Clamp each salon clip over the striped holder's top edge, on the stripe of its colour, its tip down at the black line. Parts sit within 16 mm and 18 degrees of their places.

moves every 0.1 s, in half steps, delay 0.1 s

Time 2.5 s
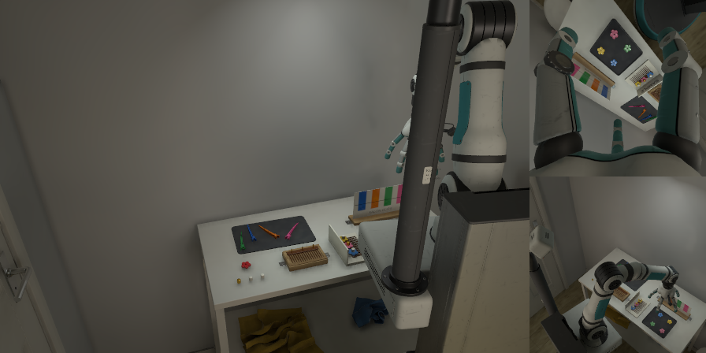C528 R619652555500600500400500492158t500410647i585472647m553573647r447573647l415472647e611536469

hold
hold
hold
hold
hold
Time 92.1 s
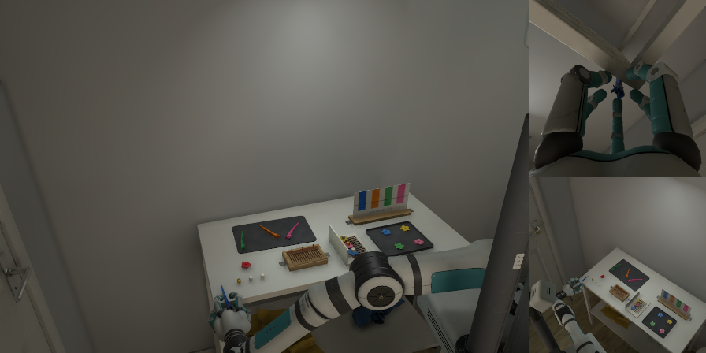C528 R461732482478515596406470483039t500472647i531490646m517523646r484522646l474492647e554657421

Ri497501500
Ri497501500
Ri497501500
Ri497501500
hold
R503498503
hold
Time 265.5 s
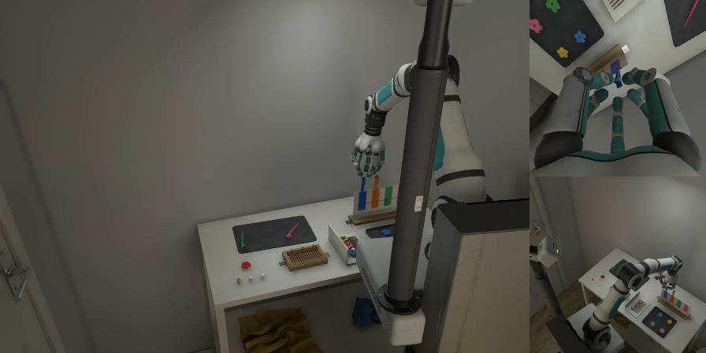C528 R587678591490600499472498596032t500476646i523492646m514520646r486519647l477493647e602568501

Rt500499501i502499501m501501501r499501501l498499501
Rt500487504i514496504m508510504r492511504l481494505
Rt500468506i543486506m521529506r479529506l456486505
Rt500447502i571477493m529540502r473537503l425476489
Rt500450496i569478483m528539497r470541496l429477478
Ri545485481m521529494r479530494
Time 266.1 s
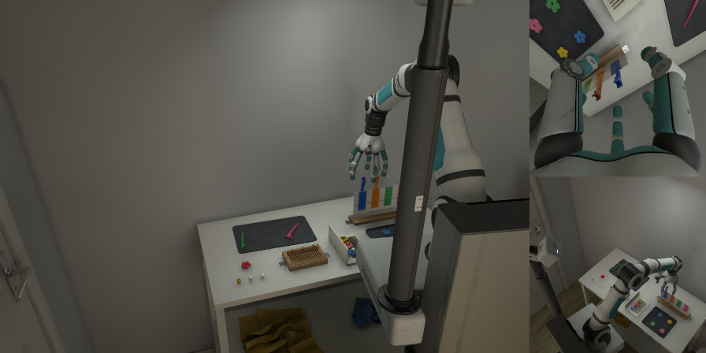C528 R587678591490600499472498596126t500425651i587472647m541557652r460555652l410471644e602568501

Rt500483495i521493487
Rt500493498i509497493r495507497l492497493
Ri507498493l497499497
Rl498499499
R494498495500498500500t500509500m499498499r501498499
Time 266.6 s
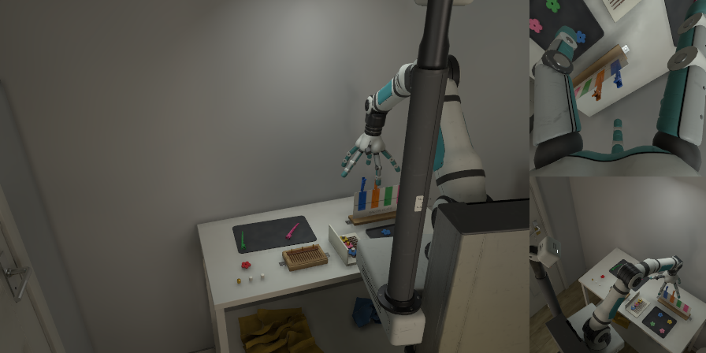C528 R587678591490600499472498596158t500409646i609465633m553572647r447573647l388464629e602568501

R472498490500488500500t500512501m497496500r503495500
R443496484501478498500t500512500m495493500r505493500
R411496475501466498500t500509500m494492500r506492500
R389496470500458497500t500506500m494492500r506492500
R384498468501454498500t500505500m494492500r506492500
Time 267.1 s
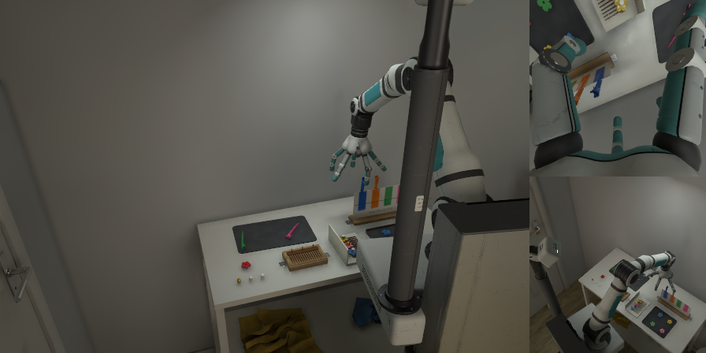C528 R568677586493600497449499586137t500425647i608465633m545562647r455562647l387463629e594568500

R382498466503454500500t500504500m494491500r506492500
R382498466503454500500t500505500m494491500r507491500
R384504468501456498500t500506500m494491500r507491500
R385514469501456498500t500507500m494492500r506491500
R386524467500456500500t500507500m493491500r506491500
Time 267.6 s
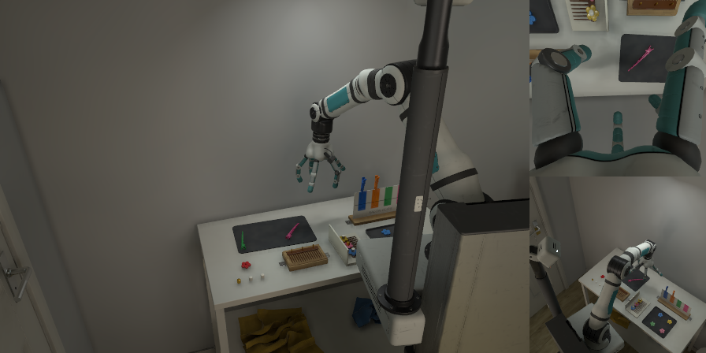C528 R535679577496600496417499556110t500433647i608465633m536550647r464550647l388463630e580572498

R391536468500456500500t500507500m493491500r507491500
R394546471501458498500t500508500m493491500r507491500
R397554471501460498500t500508500m493491500r507490500
R399560470500462500500t500508500m493491500r507490500
R403564473500462500500t500509500m493490500r507490500
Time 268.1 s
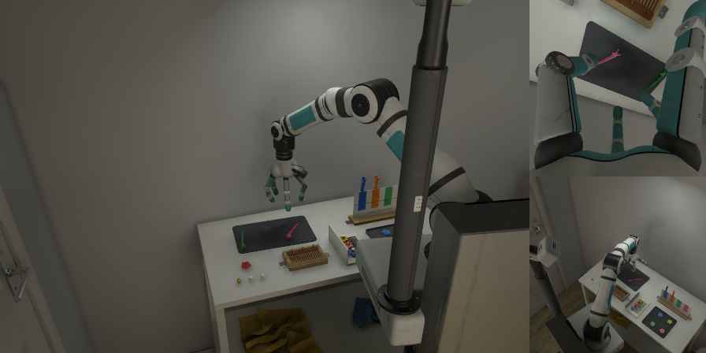C528 R505693569500600495402501519080t500445647i608465633m526537647r474536647l388463630e562585501

R403566473503462500500t500510500m493490500r507490500
R402566470504464501500t500511500m493490500r507490500
R404564471503464503500t500511499m493490499r507491499
R407566474505466504500t500511499m496495499r504495499
R418568476506470505500t500511500m497496500r502497500
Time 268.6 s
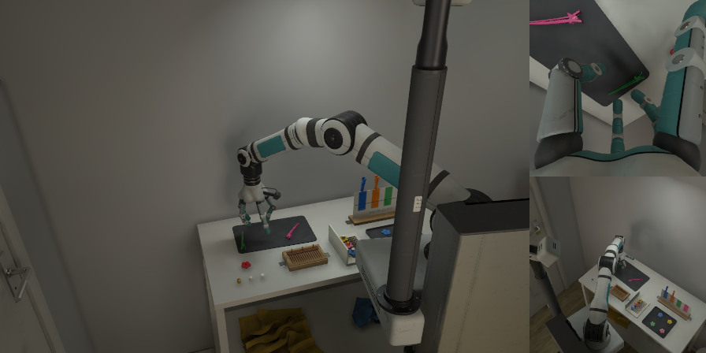C528 R477712562502600498401501484047t500462646i608465633m517523647r484523647l388463630e546608501

R450562484505482504500t500511500m499498500
R480548493503492503500t500503499m497496499r502496499
R497524497t500501500m500499500r500499500
Rt500502500
Rt500505498m498497498r503497498
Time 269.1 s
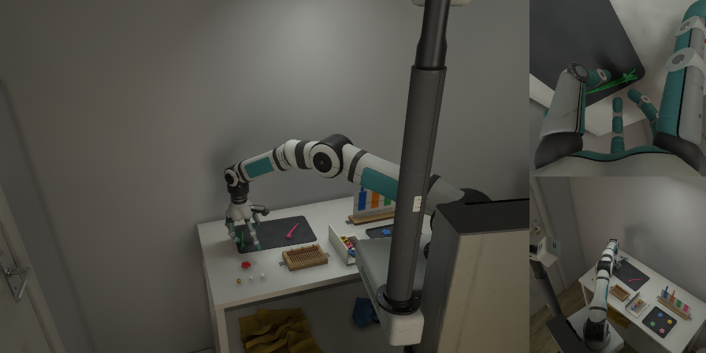C528 R470723560500600500403500475038t500470646i608465633m515520647r485520647l388463630e541618500

Rt500500501m500501500r500501500
Rt500501500
Rt500504499i504499497m498497499r502497499
R503496500t500500501i504498496m501501500r499501500
Rt500500501m501500500r500500501
R503496500t500500501m502502501r498502501
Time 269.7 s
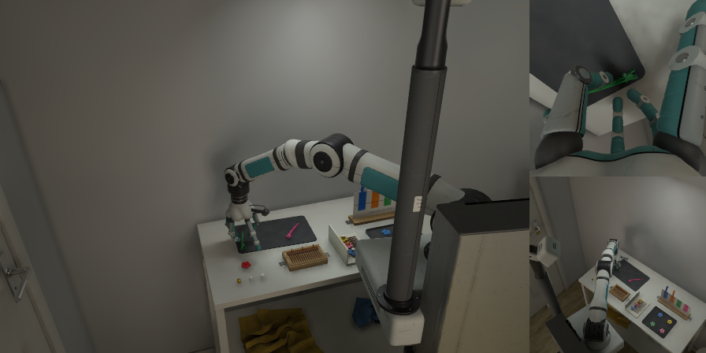C528 R470723560500600500403500475034t500474646i611464631m514519646r486519646l388463630e542618500

Rt500501500
Ri501500499
hold
R501508496500502500500
R500522494
R500530494500502500500
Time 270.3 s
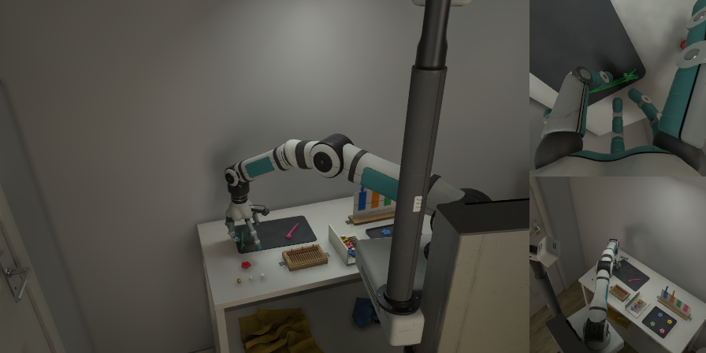C528 R470724560500600500403500476036t500474647i613463629m515521646r484521647l388463630e541620500

R501528496
R501516498
hold
hold
Rt500501500m499500500r501500500
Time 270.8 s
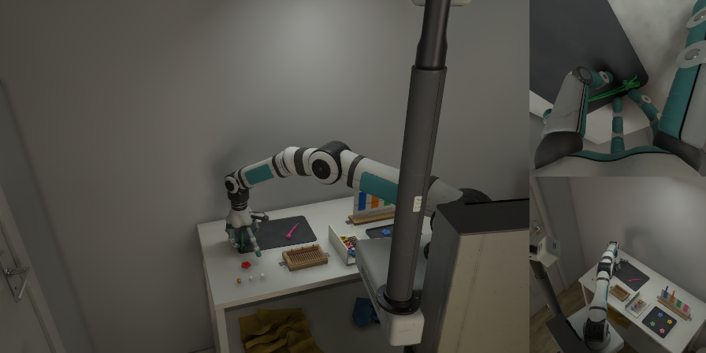C528 R469730560500600500403500476036t500474647i613463629m515521646r485521646l388463630e541623500

Rt500504500m497497500r503497500
Rt500505500r503496500
Rt500505500m497496500r503496500
Rt500505500m497496500r503496500
Rt500505500m497496500r503496500
Rt500505500m497496500r503496500
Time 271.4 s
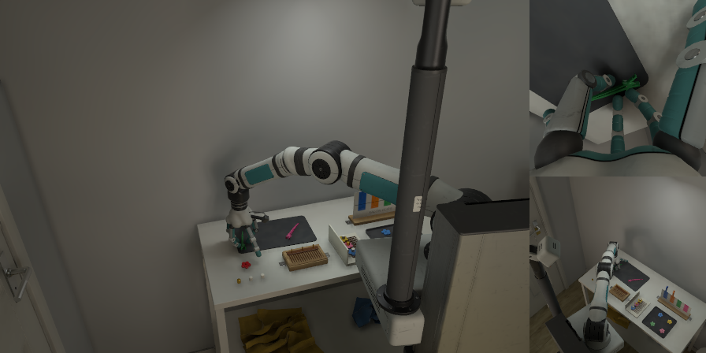C528 R469730560500600500403500476022t500482647i613463629m511516647r489516647l388463630e541623500

Rt500505500m497496500r503496500
Rt500505500m497496500r503495500
Rt500505500m497495500r503495500
Rt500506500m497495500r504495500
Rt500506499m496495499r504495499
